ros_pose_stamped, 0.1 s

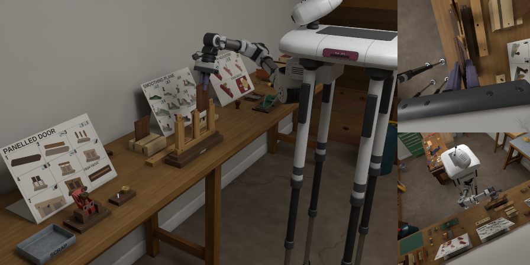R 599 207 308, 1 34 -94, 100 -1 0, 11. Base. Camera -450 1820 931, 51 -76 -41, -83 -55 0
pose: {position: {x: 0.5989, y: 0.2066, z: 0.3078}, orientation: {x: -0.701, y: -0.692, z: -0.123, w: 0.120}}
gripper: {position: 0.0111}
base: {forward: 0.0000, left: 0.0000, turn_left: 0.000}

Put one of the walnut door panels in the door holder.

pose: {position: {x: 0.5988, y: 0.2066, z: 0.2968}, orientation: {x: -0.701, y: -0.692, z: -0.123, w: 0.119}}
gripper: {position: 0.0005}
base: {forward: 0.0001, left: 0.0000, turn_left: 0.000}
